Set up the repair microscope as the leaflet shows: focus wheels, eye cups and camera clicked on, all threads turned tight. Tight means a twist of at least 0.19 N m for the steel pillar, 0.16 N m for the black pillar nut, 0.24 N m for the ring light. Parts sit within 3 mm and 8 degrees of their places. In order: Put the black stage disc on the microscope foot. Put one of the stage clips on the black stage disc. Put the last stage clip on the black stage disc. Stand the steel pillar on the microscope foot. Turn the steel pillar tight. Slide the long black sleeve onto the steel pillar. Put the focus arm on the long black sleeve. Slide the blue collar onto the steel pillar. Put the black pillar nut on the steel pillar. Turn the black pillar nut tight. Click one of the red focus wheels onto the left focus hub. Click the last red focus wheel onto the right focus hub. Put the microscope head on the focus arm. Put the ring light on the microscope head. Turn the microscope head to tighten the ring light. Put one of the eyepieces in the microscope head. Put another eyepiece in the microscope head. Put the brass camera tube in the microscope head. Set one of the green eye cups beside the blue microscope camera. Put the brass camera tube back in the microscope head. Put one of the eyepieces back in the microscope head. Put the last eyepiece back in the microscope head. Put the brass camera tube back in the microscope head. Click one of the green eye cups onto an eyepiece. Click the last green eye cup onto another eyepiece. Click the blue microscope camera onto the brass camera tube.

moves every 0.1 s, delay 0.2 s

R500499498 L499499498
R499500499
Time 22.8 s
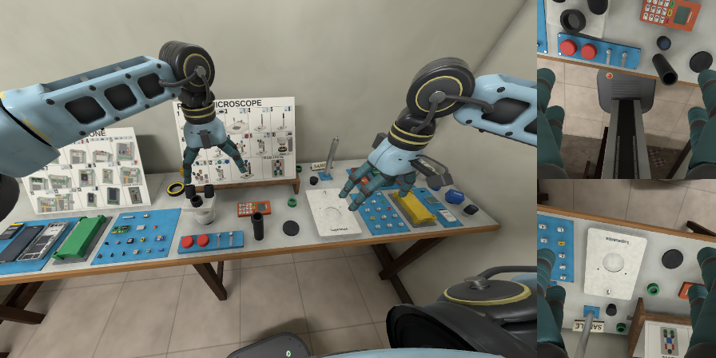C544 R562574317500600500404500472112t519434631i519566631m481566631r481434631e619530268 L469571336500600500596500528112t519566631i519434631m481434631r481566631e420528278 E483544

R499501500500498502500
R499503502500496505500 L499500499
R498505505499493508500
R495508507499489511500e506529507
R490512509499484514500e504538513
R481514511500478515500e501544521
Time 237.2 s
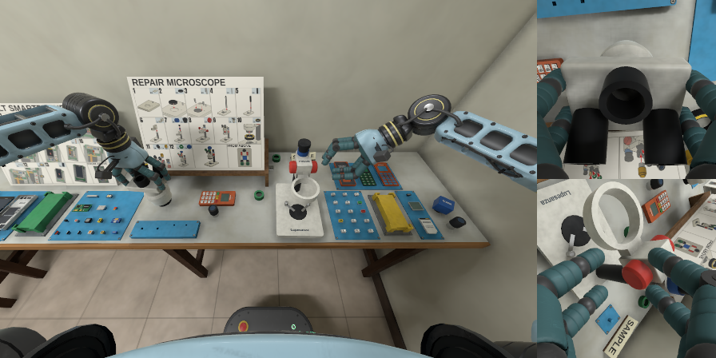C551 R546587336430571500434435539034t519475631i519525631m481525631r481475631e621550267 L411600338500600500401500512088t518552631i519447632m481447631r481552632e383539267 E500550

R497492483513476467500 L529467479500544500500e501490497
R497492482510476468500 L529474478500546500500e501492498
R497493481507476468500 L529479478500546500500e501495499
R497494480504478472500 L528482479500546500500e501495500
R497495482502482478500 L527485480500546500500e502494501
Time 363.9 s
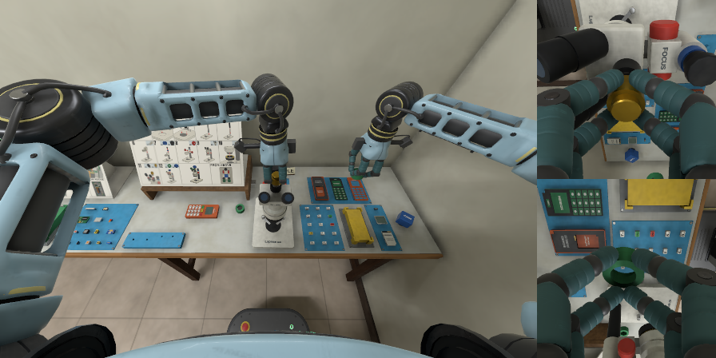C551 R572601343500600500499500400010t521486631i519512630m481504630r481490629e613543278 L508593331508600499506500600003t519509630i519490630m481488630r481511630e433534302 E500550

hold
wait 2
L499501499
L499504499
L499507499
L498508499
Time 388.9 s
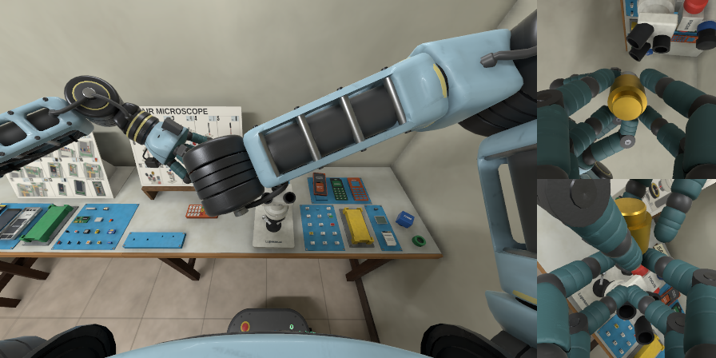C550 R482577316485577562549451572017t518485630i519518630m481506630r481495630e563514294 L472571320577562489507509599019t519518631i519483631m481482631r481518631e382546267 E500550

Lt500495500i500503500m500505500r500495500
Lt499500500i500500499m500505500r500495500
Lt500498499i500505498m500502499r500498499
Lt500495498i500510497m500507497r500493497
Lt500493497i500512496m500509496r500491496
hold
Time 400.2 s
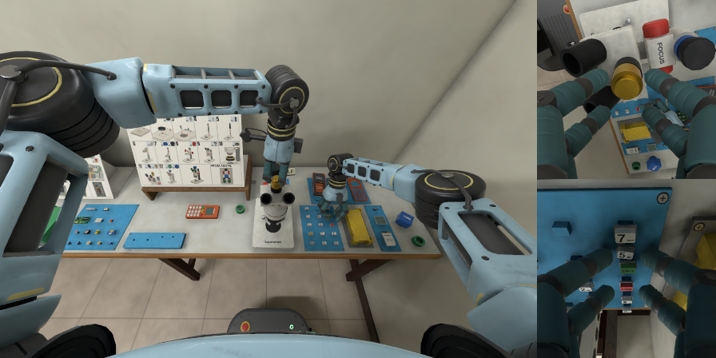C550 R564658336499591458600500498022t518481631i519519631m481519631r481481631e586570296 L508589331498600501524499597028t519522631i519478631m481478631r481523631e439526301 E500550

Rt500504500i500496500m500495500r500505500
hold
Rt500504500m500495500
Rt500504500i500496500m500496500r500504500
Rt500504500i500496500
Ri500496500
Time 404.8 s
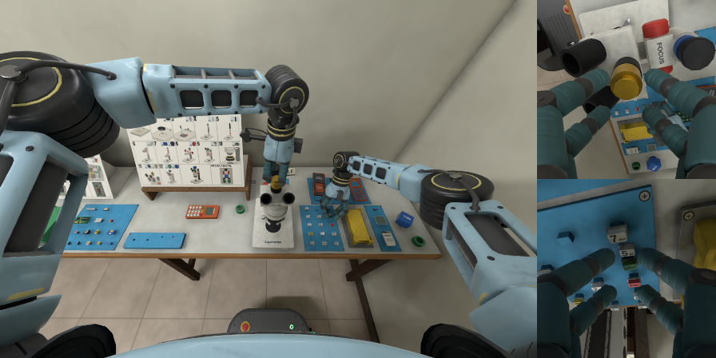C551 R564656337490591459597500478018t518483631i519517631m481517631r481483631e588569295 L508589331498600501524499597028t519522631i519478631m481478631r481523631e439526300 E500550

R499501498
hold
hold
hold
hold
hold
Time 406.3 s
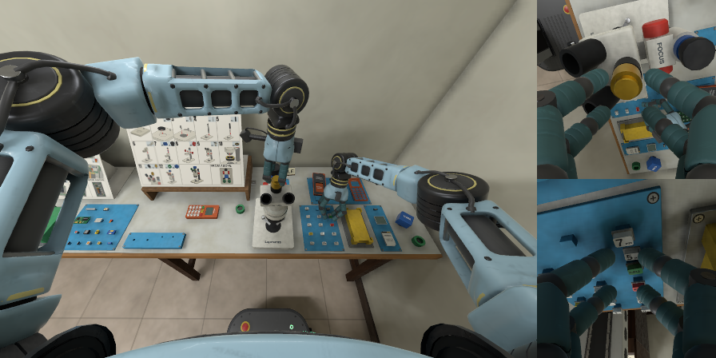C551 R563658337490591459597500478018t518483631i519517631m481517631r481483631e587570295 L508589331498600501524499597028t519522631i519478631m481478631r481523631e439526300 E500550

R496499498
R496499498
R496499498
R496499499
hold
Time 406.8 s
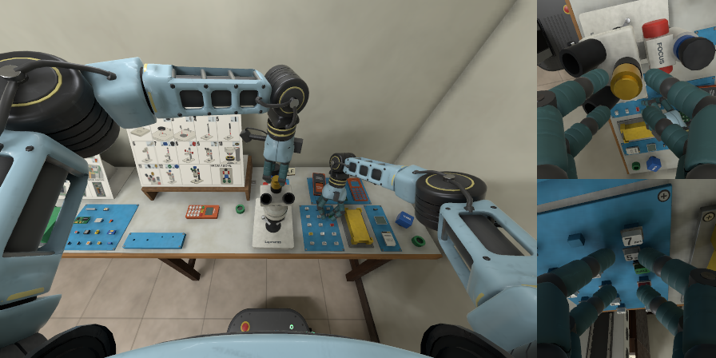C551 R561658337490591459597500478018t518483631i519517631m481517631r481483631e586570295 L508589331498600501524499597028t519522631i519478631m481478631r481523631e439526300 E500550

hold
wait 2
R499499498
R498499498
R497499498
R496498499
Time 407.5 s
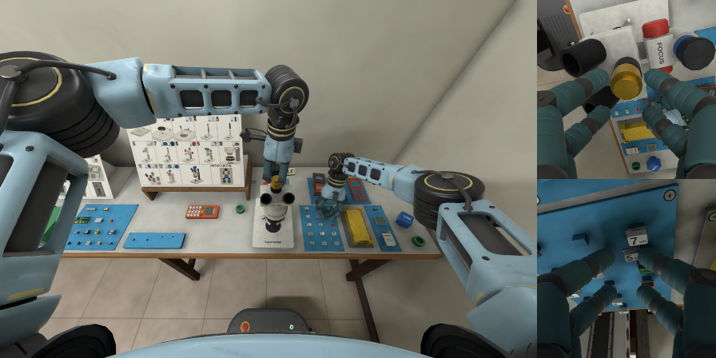C551 R561658337490591459597500478018t518483631i519517631m481517631r481483631e586570296 L508589331498600501524499597028t519522631i519478631m481478631r481523631e439526300 E500550

R495498499
R495499499
hold
R497499498
hold
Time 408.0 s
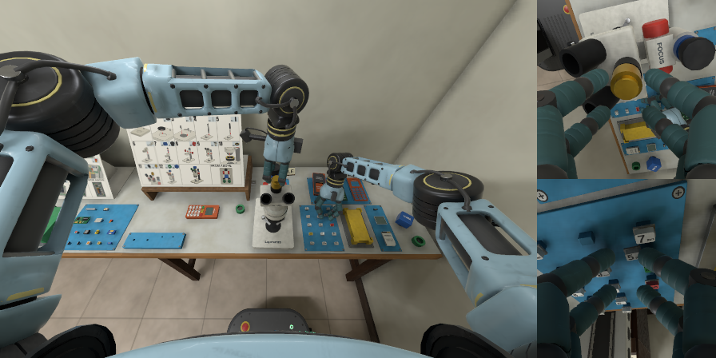C551 R559658337490591459598500478018t518483631i519517631m481517631r481483631e585570296 L508589331498600501524499597028t519522631i519478631m481478631r481523631e439526300 E500550

hold
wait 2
R500498499
R500495499
R501489500
R501482500
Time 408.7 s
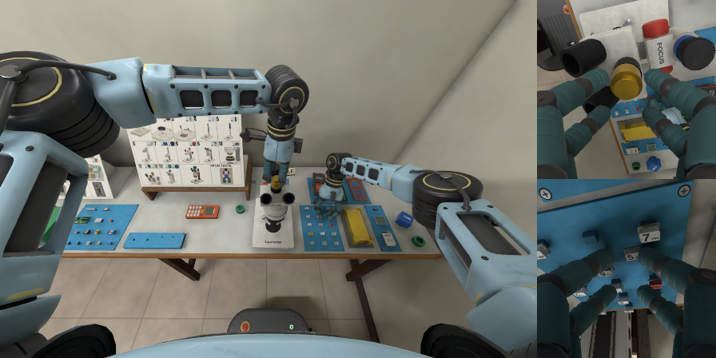C551 R559658337490591459597500478018t518483631i519517631m481517631r481483631e585570296 L508589331498600501524499597028t519522631i519478631m481478631r481523631e439526300 E500550

R500477500
R499474500
R499478500
R499483499
hold
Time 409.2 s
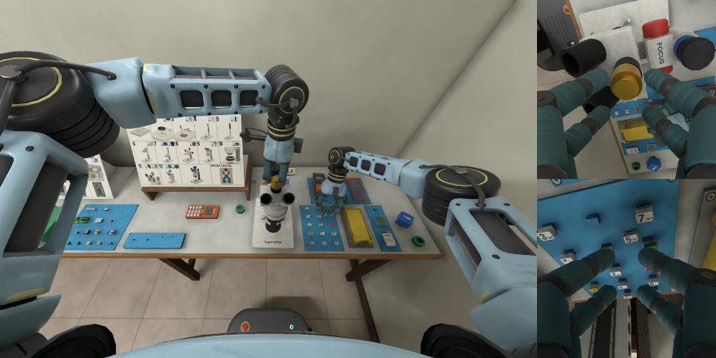C551 R559650338490591459597500478018t518483631i519517631m481517631r481483631e588566296 L508589331498600501524499597028t519522631i519478631m481478631r481523631e439526300 E500550

R499495499
hold
hold
hold
R501492493501500499500 L499492498
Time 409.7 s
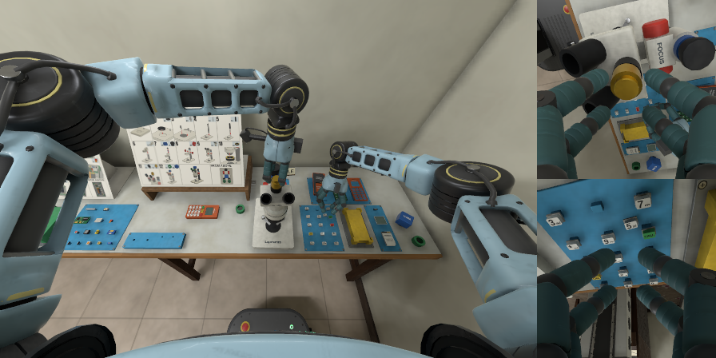C551 R559646338490591459597500478018t518483631i519517631m481517631r481483631e590564295 L508589331498600501524499597028t519522631i519478631m481478631r481523631e439526300 E500550

R504483488503500499500e520485493 L499482499
R507469479507500498500e535472485 L499467499
R509458471510500498500 L499455498
R511448464513500498500 L499447498
R512444461515500497500 L499447498
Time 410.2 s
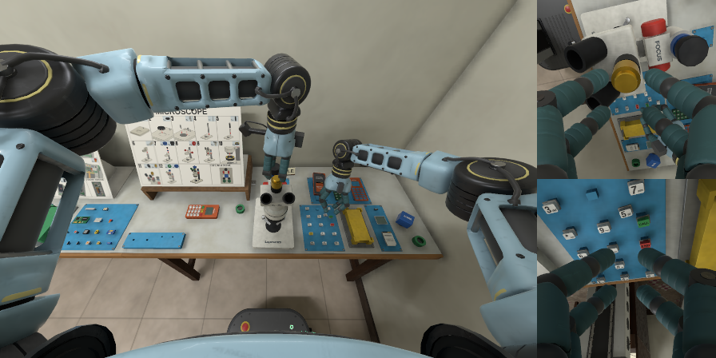C551 R560640335492592462598500478018t518483631i519517631m481517631r481483631e596558292 L508583331498600501524499597028t519522631i519478631m481478631r481523631e439524299 E500550

R512442460517500497500 L499456498
R512443461517500496500 L499469499
R511445462515500496500 L499483499
R511449465513500497500
R508459472509500498500
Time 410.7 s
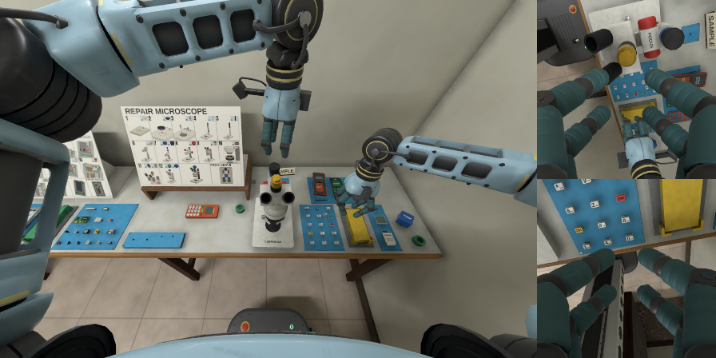C550 R565617320496599486598500478018t518483631i519517631m481517631r481483631e618545272 L508563331498600501524499597028t519522631i519478631m481478631r481523631e441517297 E500550

R506470479505500498500 L498499499
R503483488
R501492494500500499500
hold
hold
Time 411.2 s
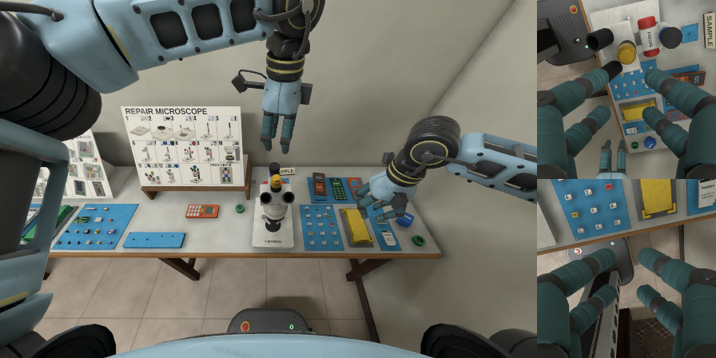C550 R569600309500600500598500478018t518483631i519517631m481517631r481483631e625544257 L508561331498600501524499597028t519522631i519478631m481478631r481523631e441517296 E500550

hold
B499500500
B492500500
B479500500
B464500500
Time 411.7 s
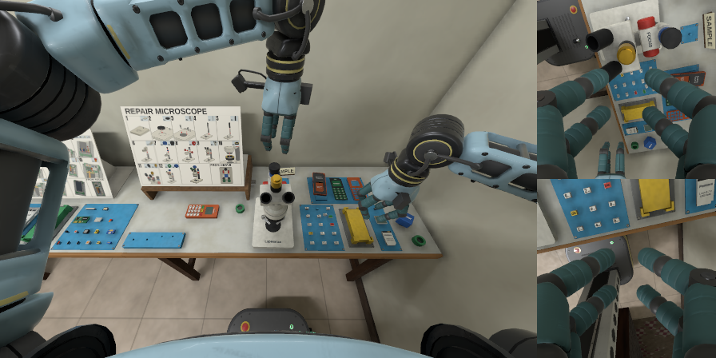C551 R569600308500600500598500478018t518483631i519517631m481517631r481483631e625544256 L508561331498600501524499597028t519522631i519478631m481478631r481523631e441516296 E500550

B452500500
B444500500
L499499496 B441500500
B444500500
B451500500
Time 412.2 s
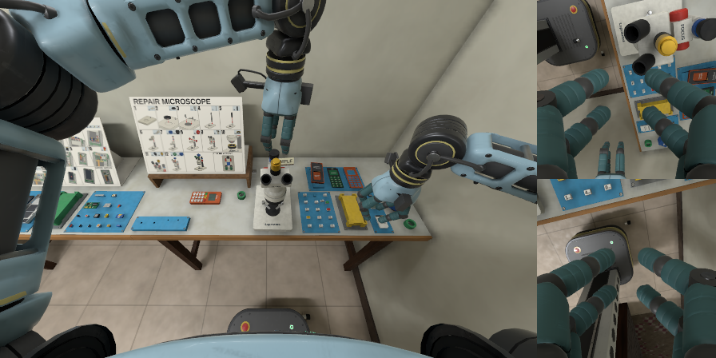C551 R569599307500600500598500478018t518483631i519517631m481517631r481483631e625544255 L508560330498600501524499597028t519522631i519478631m481478631r481523631e441516295 E500550

B462500500
B475500500
B490500500
hold
hold
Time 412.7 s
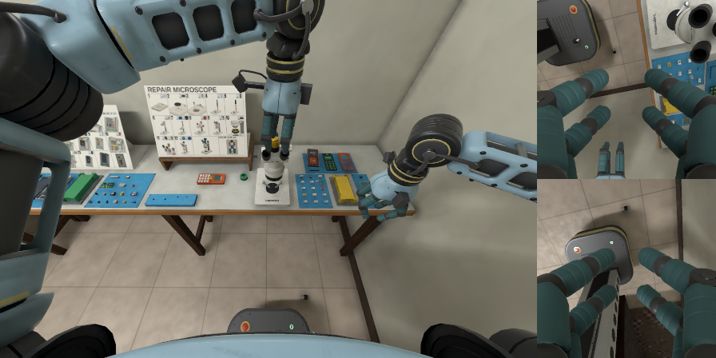C550 R569600309500600500598500478018t518483631i519517631m481517631r481483631e625544259 L508561332498600501524499597028t519522631i519478631m481478631r481523631e442517298 E500550

hold
hold
hold
hold
hold
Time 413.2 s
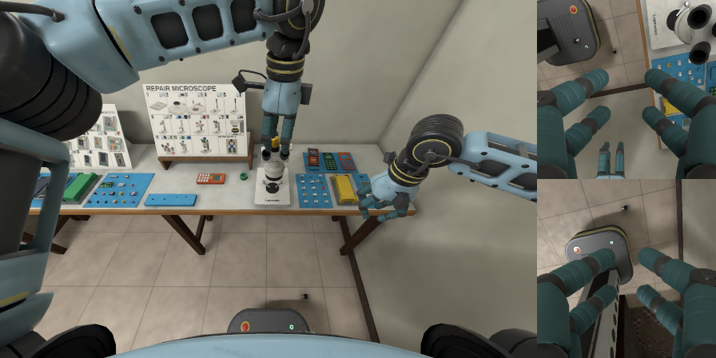C551 R569600308500600500598500478018t518483631i519517631m481517631r481483631e625544255 L508561331498600501524500597028t519522631i519478631m481478631r481523631e441516295 E500550

hold
hold
R499502499 L499502498
R499507497e500508500 L499506497e501508500
R499513498e500515501 L499513498e501516500
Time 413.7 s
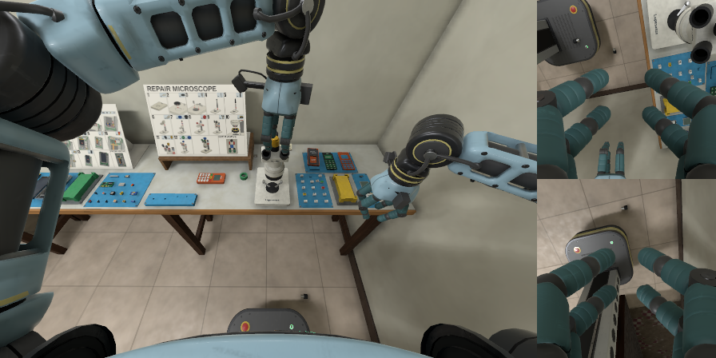C551 R569600309500600500598500478018t518483631i519517631m481517631r481483631e625544256 L508561331498600501524500597028t519522631i519478631m481478631r481523631e441517296 E500550

R499520499e500522501 L498520499e501523500
R499525500e500525501 L499526500e500526501
R499530499e500526501 L499530499e499527501
R499528499e500525501 L499528498e500526501
R499526498e500524501 L498526498e500526500
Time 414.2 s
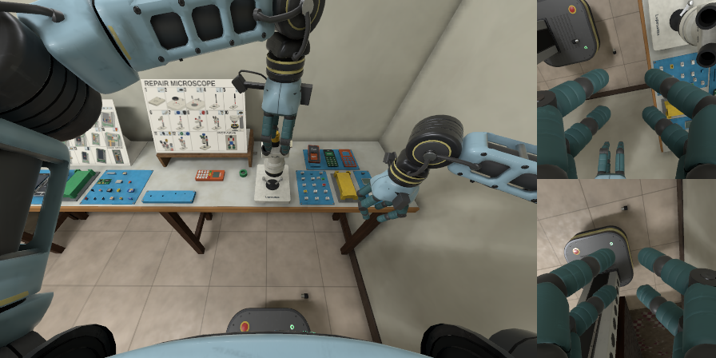C550 R569600309500600500598500478018t518483631i519517631m481517631r481483631e625544256 L508561331498600501524499597028t519522631i519478631m481478631r481523631e441517296 E500550

R499525499e500525501 L498526498e501527500
R499526499e500527501 L499526499e501528500
R499526499e500527501 L499526499e501528501
R499524499e500526501 L499524499e501526501
R499522499e500524501 L499523499e501524500
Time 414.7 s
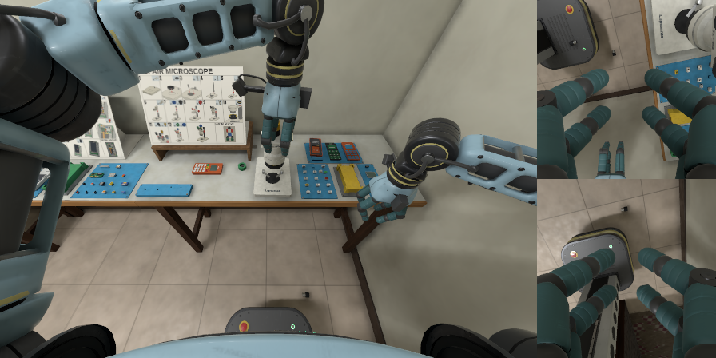C550 R569601309500600500598500478018t518483631i519517631m481517631r481483631e625545256 L508562331498600501524499597028t519522631i519478631m481478631r481523631e441517297 E500550

R499523499e500523501 L499524498e501524500
R499523499e500523501 L499523498e501525500
R499523499e500524501 L499523499e501525500
R499523499e500524501 L498523499e501525500
R499524499e500525501 L499525499e501526500
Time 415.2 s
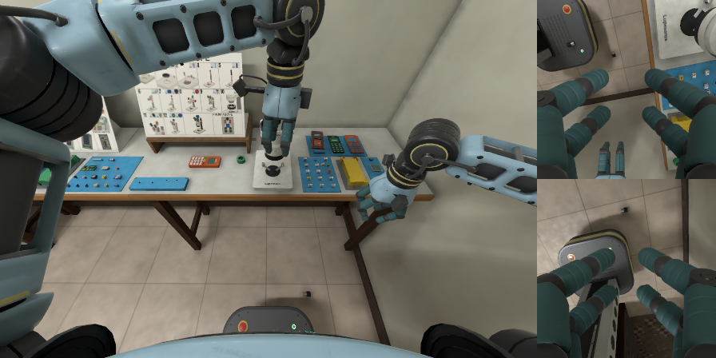C550 R569602309500600500598500478018t518483631i519517631m481517631r481483631e625545256 L508563331498600501524499597028t519522631i519478631m481478631r481523631e441517297 E500550

R499524499e500526501 L499525499e501526500
R499525499e500526501 L499525499e501526500
R499525499e500526501 L499525499e501526500
R499524499e500525501 L499523499e501526500
R499519499e500524501 L499519499e502524500
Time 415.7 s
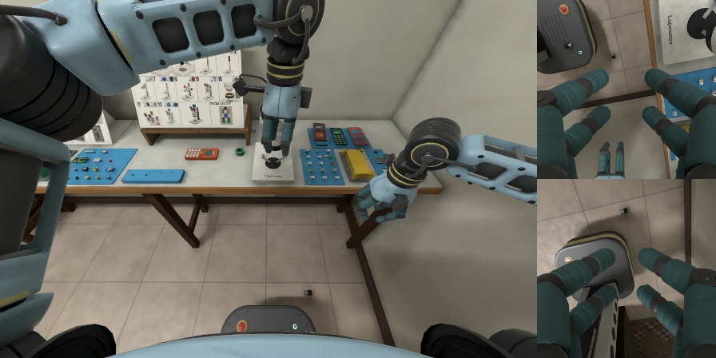C550 R569601309500600500598500478018t518483631i519517631m481517631r481483631e625545256 L508562331498600501524499597028t519522631i519478631m481478631r481523631e441517297 E500550

R499513499e500518500 L499513499e502519499
hold
hold
hold
hold
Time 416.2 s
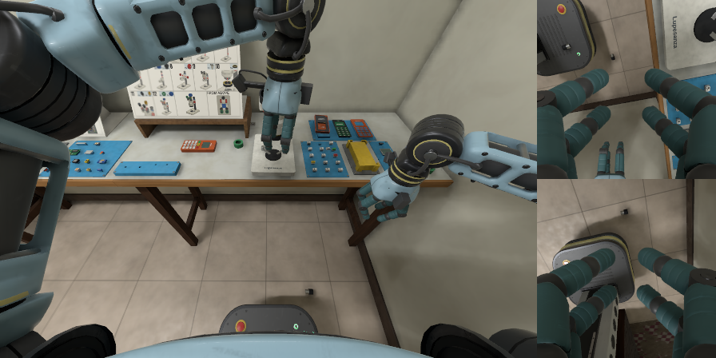C551 R569600308500600500598500478018t518483631i519517631m481517631r481483631e625544256 L508561331498600501524499597028t519522631i519478631m481478631r481523631e442516296 E500550

hold
R499501499 L498502499
R499505499e500505501 L498505498e500506501
R499511499e500512501 L499511498e500512501
R499517499e500518501 L499517499e501519500
R500523499e500523500 L499523500e501524500
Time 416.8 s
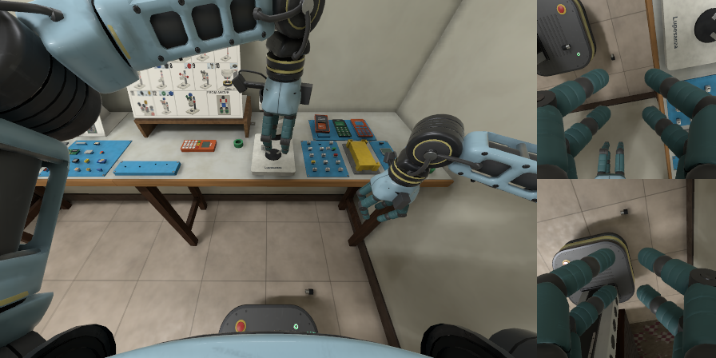C550 R569600309500600500598500478018t518483631i519517631m481517631r481483631e625544256 L508561331498600501524499597028t519522631i519478631m481478631r481523631e441517296 E500550

R500529499e500527501 L499529499e500528501
R499530499e500527501 L499531499e500528501
R499528499e500526501 L499529499e500527501
R499525499e500525501 L499526499e501526501
R499523499e500524501 L499523499e501525500
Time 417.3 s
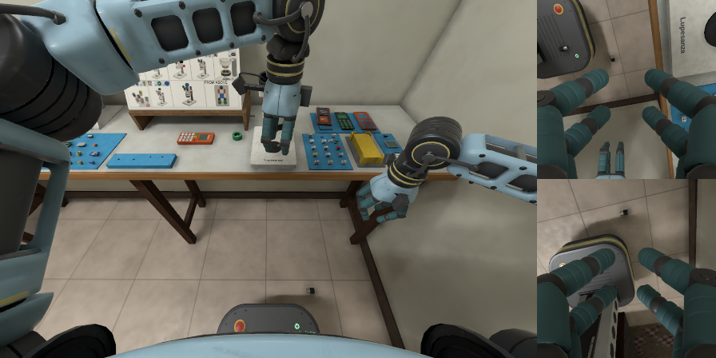C550 R569601308500600500598500478018t518483631i519517631m481517631r481483631e625545256 L508562331498600501524499597028t519522631i519478631m481478631r481523631e441517297 E500550

R499524500e500525501 L499523499e501525500
R499525500e500525501 L499525499e501526500
R499526499e500526501 L499526499e501527501
R499524499e500525500 L499525499e501526500
R500525499e500526500 L499525499e500527500
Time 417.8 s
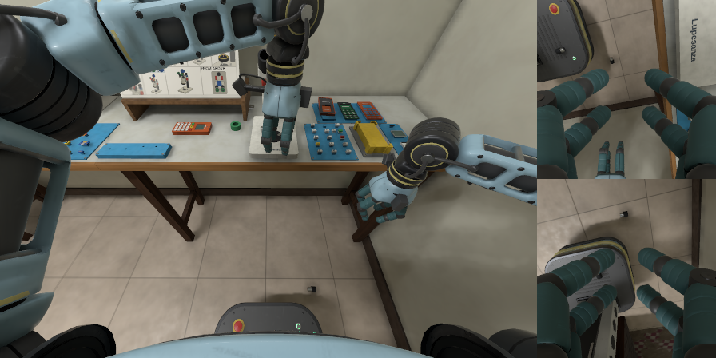C550 R569601309500600500598500478018t518483631i519517631m481517631r481483631e625545257 L508562331498600501524499597028t519522631i519478631m481478631r481523631e441517297 E500550

R500525499e500526500 L499526499e500527500
R499525499e500526501 L499525499e501527501
R499524499e500525501 L499524499e501525500
R499524499e500525501 L499524499e501525500
R499525499e500525501 L499525499e501526500
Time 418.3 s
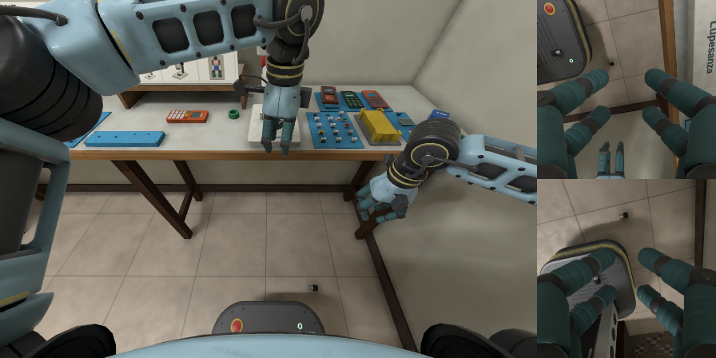C550 R569601309500600500598500478018t518483631i519517631m481517631r481483631e625545256 L508563331498600501524499597028t519522631i519478631m481478631r481523631e441517297 E500550

R499525500e500526501 L499525499e501527500
R499524500e500526501 L499524499e501527500
R500520500e500525500 L499520499e502525499
R500514499e500520500 L499515499e502520499
R499508499
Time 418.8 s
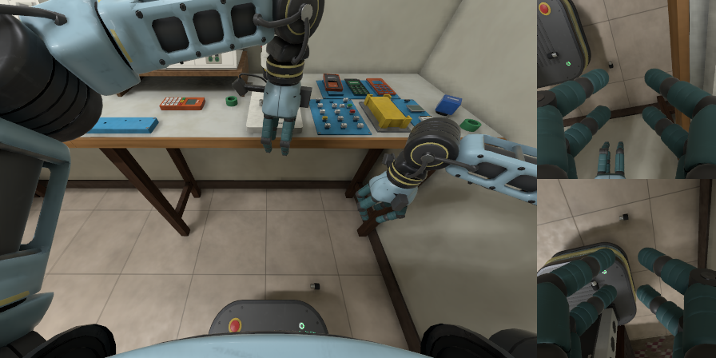C550 R569601309500600500598500478018t518483631i519517631m481517631r481483631e625544257 L508562331498600501524499597028t519522631i519478631m481478631r481523631e441517297 E500550

R499503499
hold
hold
hold
Rt500498500i500501500m500502500r500498500
Rt500483503i500516503m500516503r500484503
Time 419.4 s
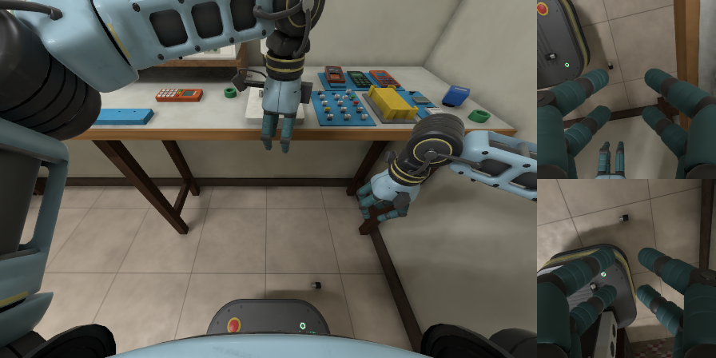C550 R569600309500600500598500478018t518483631i519517631m481517631r481483631e625544257 L508560331498600501524499597028t519522631i519478631m481478631r481523631e442516296 E500550

Rt500456501i500544501m500544501r500456501
Rt500439490i500565488m500564489r500435488
Rt500442478i500561478m500561478r500439478
hold
hold
hold
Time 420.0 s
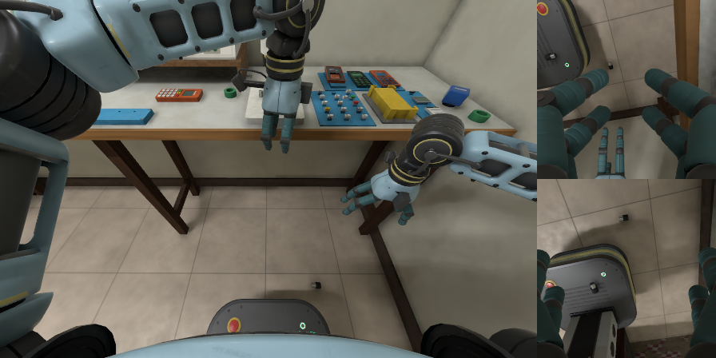C550 R569600309500600500598500478112t518421625i519576626m481575626r481424626e625544257 L508561331498600501524499597028t519522631i519478631m481478631r481523631e442516296 E500550

hold
R499504497501499500500m500504497
R497510495502498500500
R496520492503496500500i500501499
R494528490504494500500
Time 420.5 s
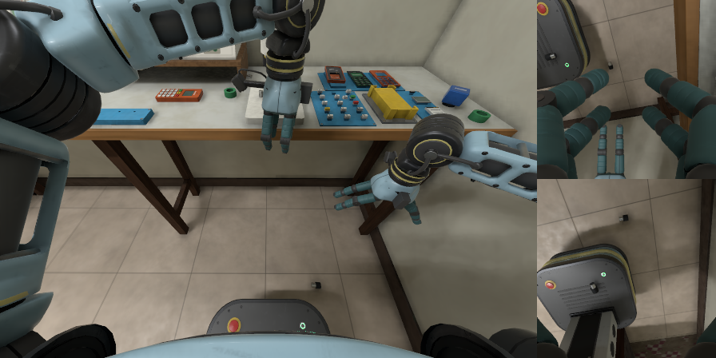C550 R569600309500600500598500478112t518406613i519593614m481592615r481408615e625544256 L508561331498600501524499597028t519522631i519478631m481478631r481523631e442516296 E500550

R492539486505492499500
R491547483506490499500
R489554480507488500500
R488557479507488500500
R485557477507489500500
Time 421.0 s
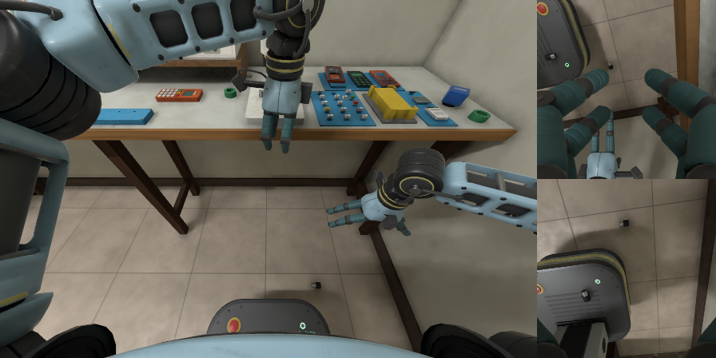C550 R567614304501600506599500488112t518406613i519593614m481595613r481408615e626548254 L508561331498600501524499597028t519522631i519478631m481478631r481523631e442516296 E500550

R483555475506491500500
R479552472505492500500 L499500499
R476550470504494500500
R471547468
R468545467
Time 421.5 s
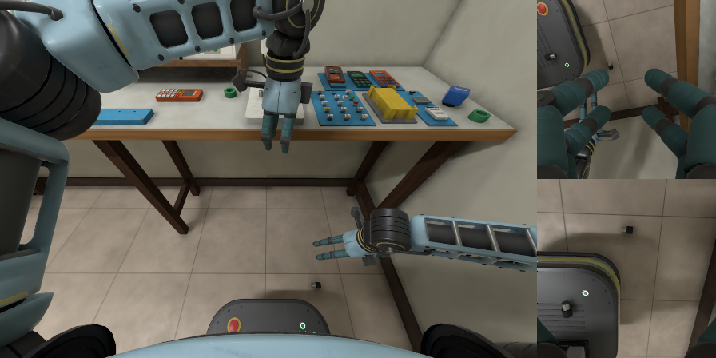C550 R560639295500599515600500504112t518406613i519593614m481595613r481408615e625555258 L508561331498600501524499597028t519522631i519478631m481478631r481523631e442516296 E500550

R467543466
R466542466
R467541465
R467539464
R468536463e463541512
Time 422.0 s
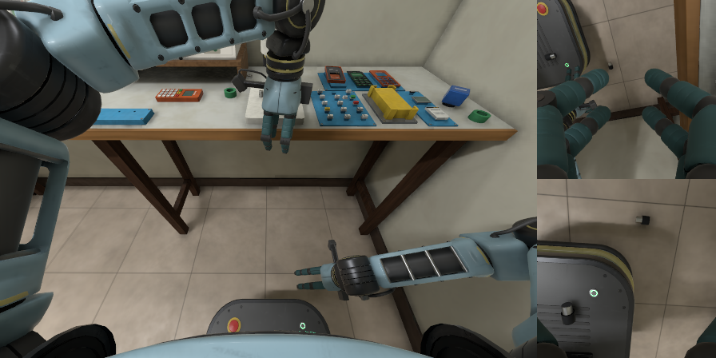C550 R547660280500598517600499506112t518406613i519593614m481595613r481408615e614570273 L508561331498600501524499597028t519522631i519478631m481478631r481523631e442516296 E500550

R469533462e453532521
R470529462e442523529
R472527462e437519528
R474524463e440519517
R476522464e448521505
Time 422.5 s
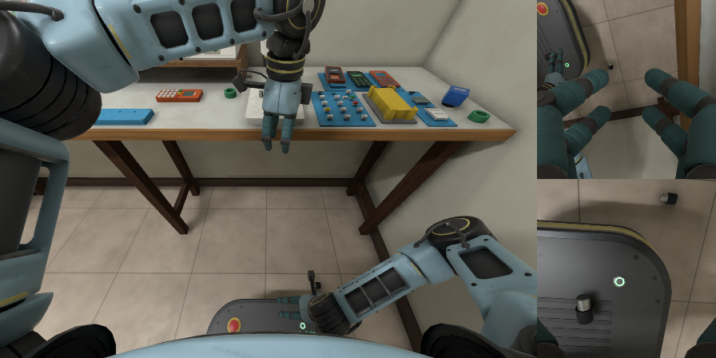C550 R532676264499598518600499506112t518406613i519593614m481595613r481408615e595587282 L508561331498600501524499597028t519522631i519478631m481478631r481523631e442516296 E500550

R478518468e459520497
R482515474e469517493 L500500499
R487511481e479513493
R491508487e487509495
R495504492
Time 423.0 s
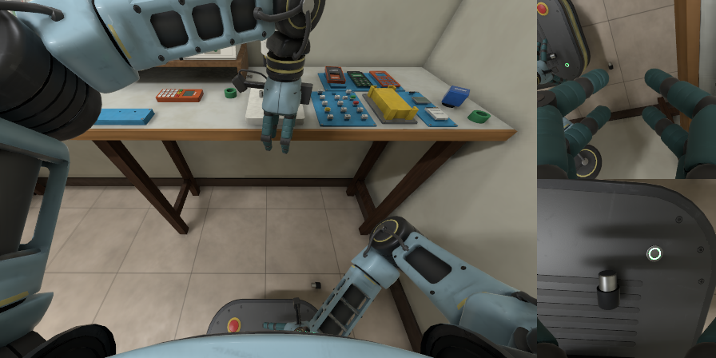C550 R522686250499598518600499506112t518406613i519593614m481595613r481408615e573597285 L508561331498600501524499597028t519522631i519478631m481478631r481523631e442516296 E500550

hold
hold
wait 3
R500500501
R501500501
hold
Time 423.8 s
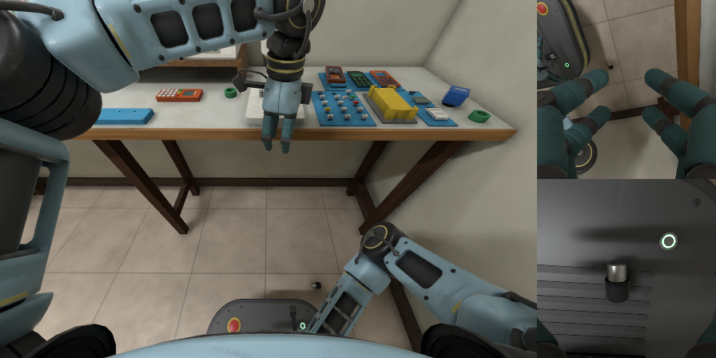C550 R520688246499598517600500506112t518406613i519593614m481595613r481408615e569599283 L508561331498600501524499597028t519522631i519478631m481478631r481523631e442516296 E500550

hold
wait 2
Rt500503503i500497502m500496503r500501501
Rt500512510i500488509m500487510r500510508
Rt500522515i500479514m500478515r500520513
Rt500523514i500477514m500476514r500523514
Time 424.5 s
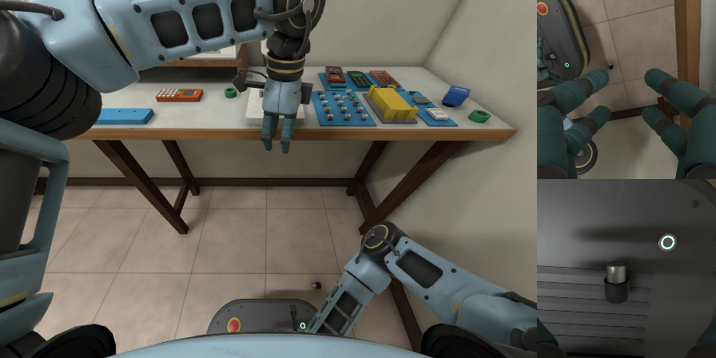C550 R520688246499598517600500507112t518406614i519593614m481594613r481408615e569599284 L508561331498600501524499597028t519522631i519478631m481478631r481523631e442516296 E500550

Rt500516509i500483510m500482510
Rt500508504m500490505r500510505
hold
Rr500502501
Rt500506499i500493500m500493500r500507500
